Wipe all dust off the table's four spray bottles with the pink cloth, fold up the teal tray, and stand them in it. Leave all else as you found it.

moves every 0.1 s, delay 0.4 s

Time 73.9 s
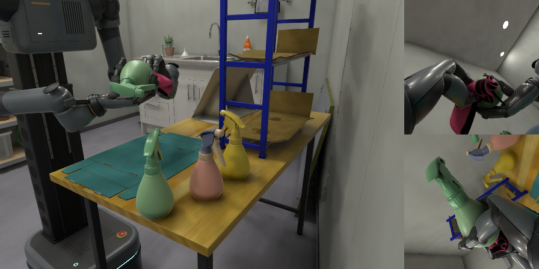C519 R455522447547417529588548497074t516497624i527583624m506592625r484590621e324543464 L456526465498508400513599508007t517474623i524451625m506451625r487452622e404543578

L473508501
L478526502
L492536501
L509538501
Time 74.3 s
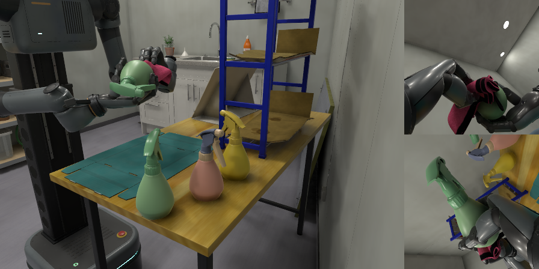C519 R455522447547417529588548497074t516497624i527583624m506592625r484590621e324543464 L452518464497508400513599508007t517474623i524451625m506451625r487452622e402542581

L523528500
L531511499
L529491498
L521473497
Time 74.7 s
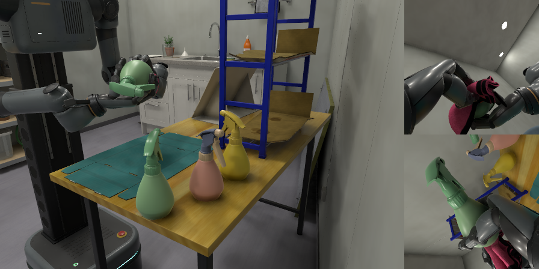C519 R455522447547416529588548497074t516497624i527584624m506592625r484590621e324543464 L446529465498508400513599508007t517474623i524451625m506451625r487452622e396543579

L506464497
L490463498
L477472498
L469488499
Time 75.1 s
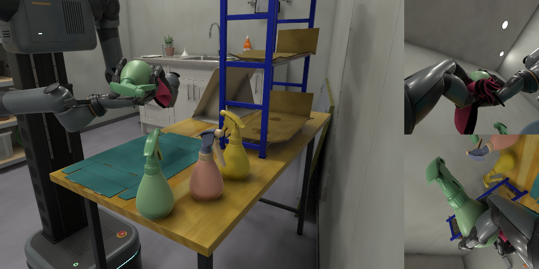C519 R455522447547417529588548497074t516497624i527584624m506592625r484590621e324543464 L458531464497508400513599507007t517474623i524451625m506451625r487452622e404543575

L470508501
L478527501
L493537501
L509539501
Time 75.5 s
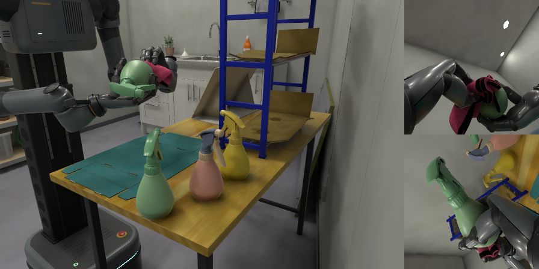C519 R455522447547417529588548497074t516497624i527584624m506592625r484590621e324543464 L454519463497509400513599508007t516474623i524451625m506451625r487452622e403543578

L522529500
L530511499
L529491499
L521474498
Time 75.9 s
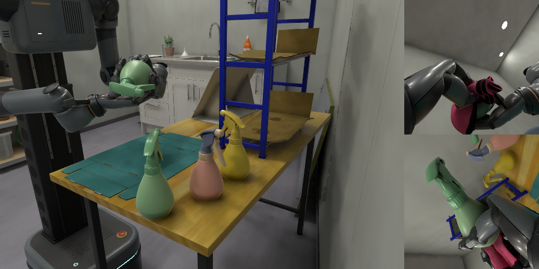C519 R455522447547417529588548497074t516497624i527584624m506592625r484590621e324543463 L446529464498508400513599508007t517474623i524451625m506451625r487452622e394543577

L506464497
L490462497
L477472498
L468488499
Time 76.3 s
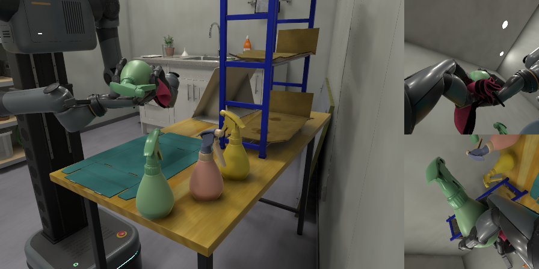C519 R455522447547417529588548497074t516497624i527584624m506592625r484590621e324543464 L457531463497508400513599507007t516474623i524451625m506451625r487452622e403544573

L470508500
L477526501
L491537501
L508538501
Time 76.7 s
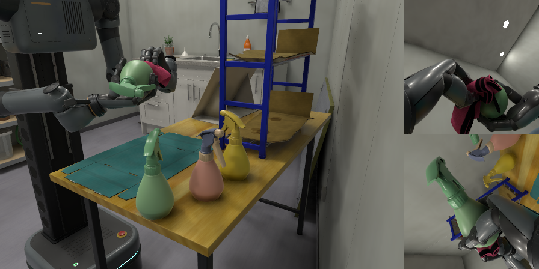C519 R455522446547417529588548497074t516497624i527584624m506592625r484590621e324543464 L453518463498509400513599508007t516474623i524451625m506450626r487452622e399543577

L521529500
L530512499
L529492498
L520474497
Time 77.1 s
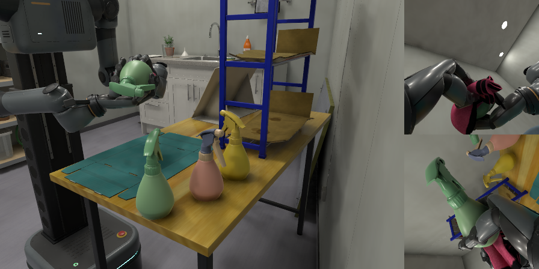C519 R455522446547417529588548497074t516497624i527584624m506592625r484590621e324543463 L446529464498508400513599508007t516474623i524451625m506451626r487452622e393543575

L506464497
L490462497
L476471498
L468488499
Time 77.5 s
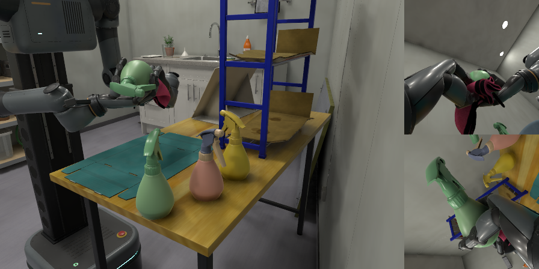C519 R455522447547417529588548497074t516497624i527584624m506592625r484590621e324543464 L458531463497508400513599507007t516474623i524451625m506451626r487452622e402544571

L469508500
L477526501
L491537501
L507539500
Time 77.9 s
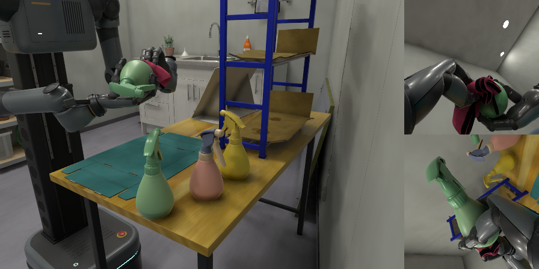C519 R455522446547417529588548497074t517497624i527584624m506592625r484590621e324543464 L453518462498509400513599508007t516474623i524451625m506450626r487452622e398543575

L521529500
L530512499
L528492498
L520474497
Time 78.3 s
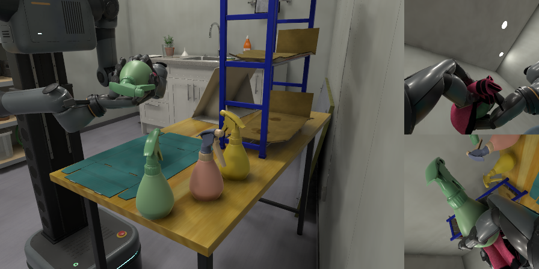C519 R455523446547417529588548497074t517497624i527584624m506592625r484590621e324543463 L446527463498508400513599508007t516474623i524451625m506450626r487452622e392543575

L511471498
L503484499
L500495499
hold
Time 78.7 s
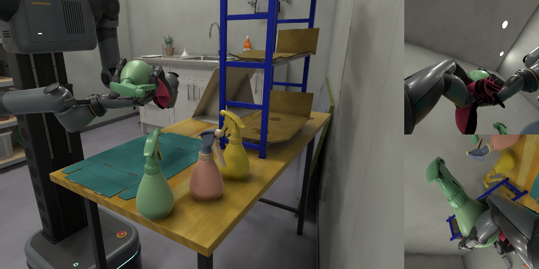C519 R455522447547417529588548497074t516497624i527584624m506592625r484590621e324543464 L456533463497508400513599507007t516474623i524451625m506450626r487452622e399544570

hold
hold
hold
hold
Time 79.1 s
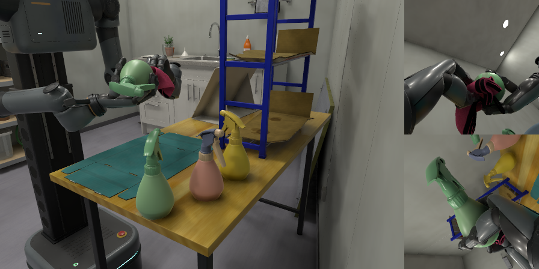C519 R455522446547416529588548497074t516497624i527584624m506592625r484590621e324543464 L459526463497509400513599508007t516474623i524451625m506450626r487452622e402544571

hold
hold
hold
hold
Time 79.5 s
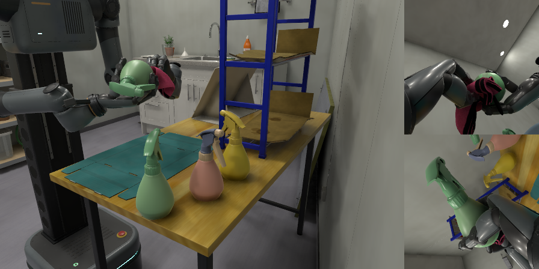C519 R455522446547416529588548497074t516497624i527584624m506592625r484590621e324543464 L460526463498509400513599508007t516474623i524451625m506450626r487452622e402544571

R498509501492500502500 L499499506e504498510
R497519500482501503500 L499498512e508497519
R495530498472502505500 L501501515500503500500
R494536496466503506500 L502503514501506500500
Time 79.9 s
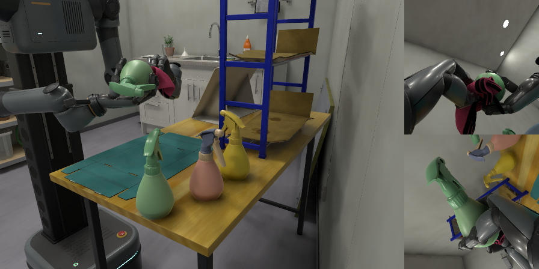C519 R455522446547416529588548497074t516497624i527584624m506592625r484590621e324543464 L460526463498509400513599508007t516474623i524451625m506450626r487452622e402544570

R493541496462504507500 L505507512503510500500e515498502
R494539497462504507500 L506510508504514500500e523497498
R494539498462505507500 L508514503505517501500
R493539500462507508500 L510517498507517502500
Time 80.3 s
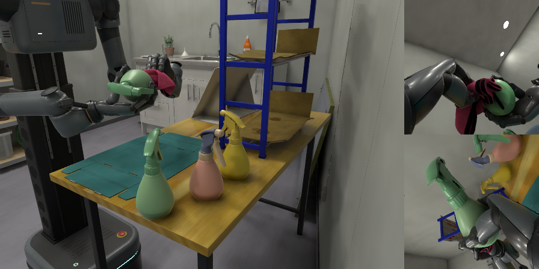C519 R454533447552432551585549479074t516497624i527584624m506592625r484590621e322542459 L460526468495509401513599508007t516474623i524451625m506450626r487452622e405543577

R493538501463508508500 L510520494509516503500
R493537502463508508500 L508522491510514504500
R493538502465509507500 L508525490513509505500
R493538503468508506500 L508527490515504506500
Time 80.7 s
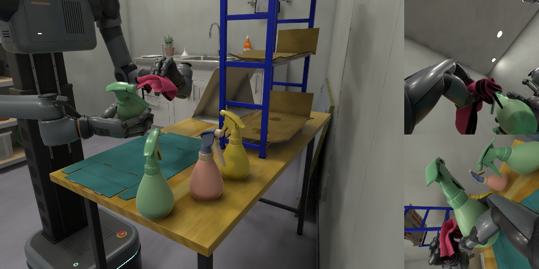C519 R452550446560469573579538452074t516498624i527584624m506592625r484590621e319541455 L461530470477514404514598511007t516474623i524451625m506451625r487452622e414542576

R495538504478506505500 L506525493515501505500
R498536504488504503500 L505522494514500504500
R499530501495502501500 L503520495512499503500
R500523499 L501517495510498502500e505497505
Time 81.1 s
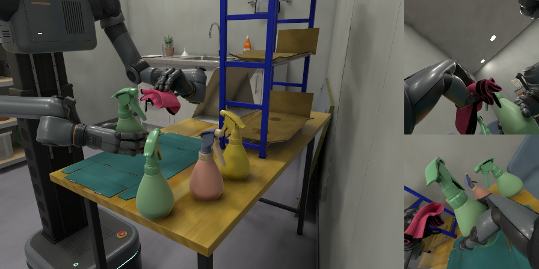C519 R449568446571516569568512428074t515498624i527584624m506592625r484591621e313539454 L465540467457525413511597523007t516474623i524451625m506451625r487452622e427539571

R499516499 L497513491507498501500
R499510500 L492511486
R499506500 L488511481
R499504500 L485513476500500499500
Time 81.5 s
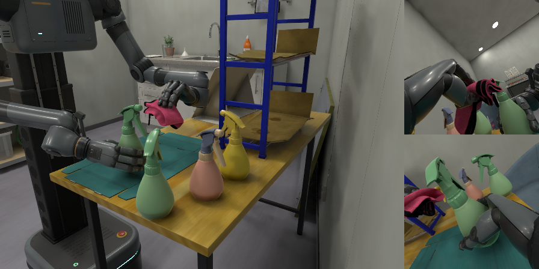C519 R448585447573534559563498422074t515498624i527584624m506592625r484591621e315541457 L467551464454540421504590543007t516474623i524451624m506451625r487452622e431537571

R500503499 L486512477
R500504500 L487511479
R499503500499500501500 L491509485
L494506490
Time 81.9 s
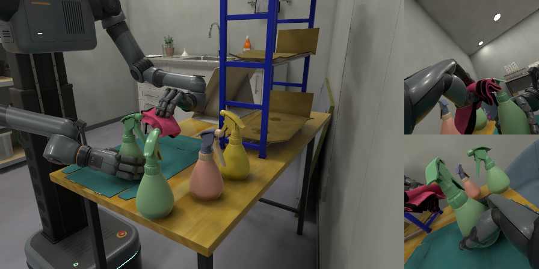C519 R448590447574534559563498422074t515498624i527584624m506592625r484590621e316539452 L463557457455543422503588547007t516474623i524451624m506451625r487452622e431537565

L497503495
L499501498
L500500499
hold
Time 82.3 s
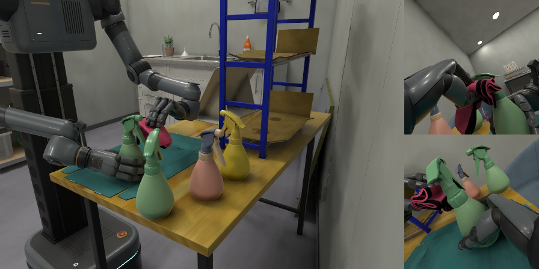C519 R448590446573534559563498422074t517497624i527584624m506592625r484590621e317539452 L459561449455543422503588547007t516474623i524451624m506451625r487452622e430538561

hold
hold
L501501499
L505510497
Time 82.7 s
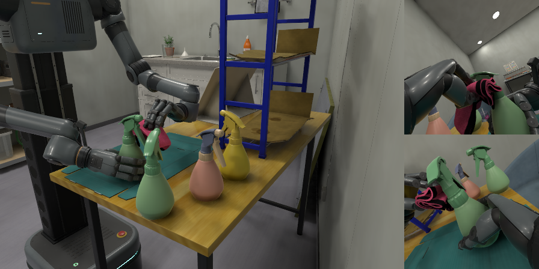C519 R448590446573534559563498422074t517497624i527584624m506592625r484590621e317540453 L458562448455543422503588547007t516474623i524451624m506451625r487452622e429538560

L507518494
L501505497
Rt499537501r500495500 L493486502
L497495501
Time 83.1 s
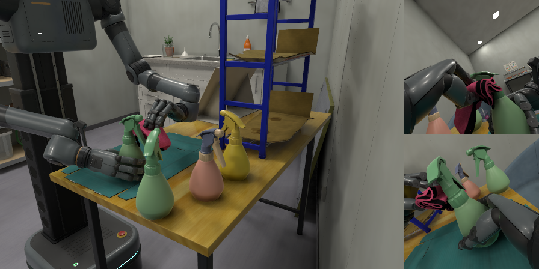C519 R448590446573534558563498422074t517498624i527584624m506592625r484590621e317540453 L458562448455543422504588547007t516474623i524451624m506451625r487452622e430538558

L505513496
L503506496
L494487501
L496493501
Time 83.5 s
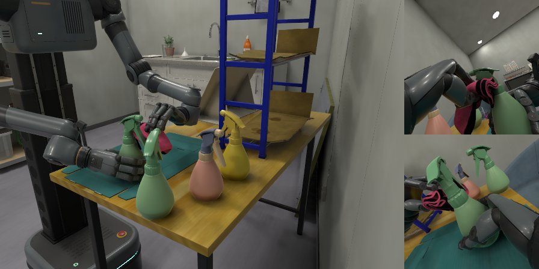C519 R448590446573534558563498422074t517497624i527584624m506592625r484590621e316540453 L458563447455543422503588547007t516474623i524451624m506451625r487452622e429538558

R499503501 L503509497
L499505498
L487488505
L476485513
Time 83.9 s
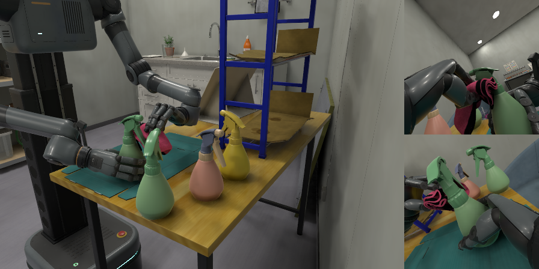C519 R448590446573534559563498422074t516497624i527584624m506592625r483591621e317540453 L458563447455543422504588547007t516474623i524451624m506451625r487452622e429538558

L471492516
L473497514
L479498510
Rt499536500r501495500 L494498502
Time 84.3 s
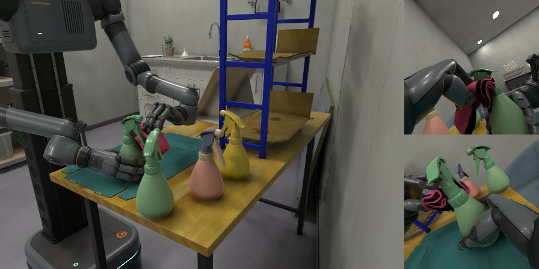C519 R448590446573534559563498422074t516498624i527585624m506592625r483591621e317540453 L455562448455543422504588547007t516474623i524451624m506451625r487452622e425540562

L511498492
L521497486
L520497486
L506497496
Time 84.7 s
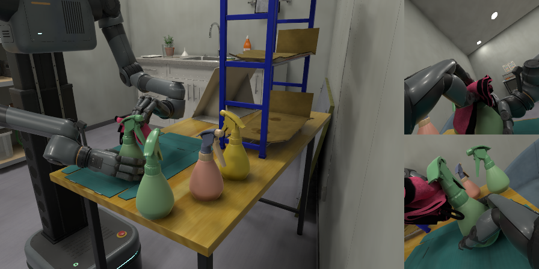C519 R448590446573534559563498422074t516498624i527585624m506592625r483591621e317540453 L445560453455544422504588547007t516474623i524451624m506451625r487452622e419542569

L489497507
L479498512
Rt498534500m500480497 L479497511
L494497502
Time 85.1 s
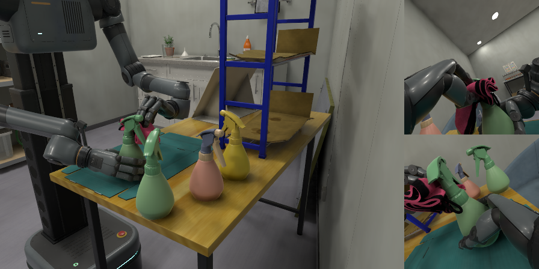C519 R448590446573534559563498422073t517499624i527584624m506592625r483591621e317540453 L451559449455543422504588547007t516474623i524451624m506451625r487452622e424540563

L512497492
L521497486
L520498486
L505497496
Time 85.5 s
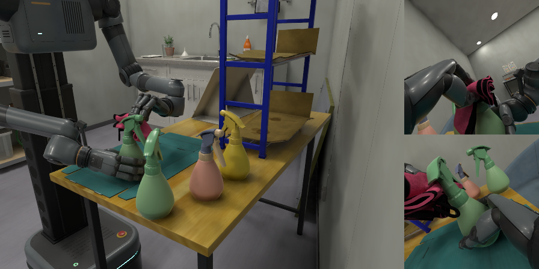C519 R448590446573534559563498422073t516499624i527584624m506592625r483591621e317540453 L444558453455544422504588547007t516474623i524451624m506451625r487452622e418542569

L488497506
L479498512
L479498511
L494498502
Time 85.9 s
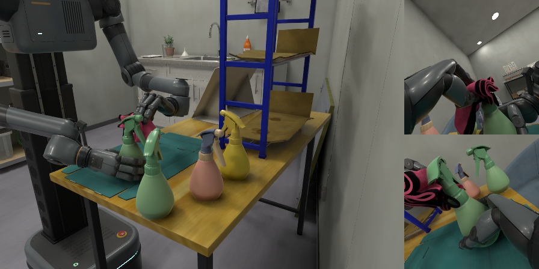C519 R448590446573534559563498422073t516499624i527584624m506592625r483591621e317540454 L451556448455543422504588547007t516474623i524451624m506451625r487452622e423540563

L510498493
L513498492
L506499496
hold
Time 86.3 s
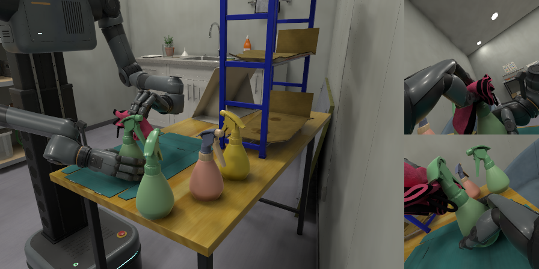C519 R448590446573534559563498422073t516499624i527584624m506592625r483591621e317540453 L444555452455544422503588547007t516474623i524451624m506451625r487452622e418542569

hold
hold
L506497507502500499500
Rt497534500r501494500 L510493514505500498500
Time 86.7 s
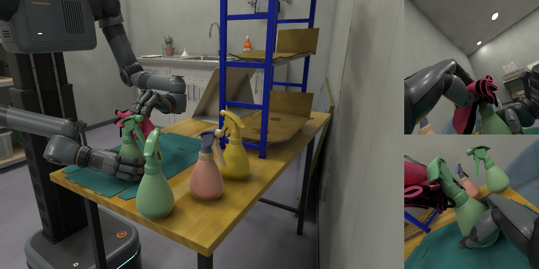C519 R448590446573534559563498422073t516499624i527584624m506592625r483591621e317540454 L447555450455543422504588547007t516474623i524451624m506451625r487452622e420541566

L507490510512500494500
L501487501519500489500
L495485491526501484500
L491483486531501482500
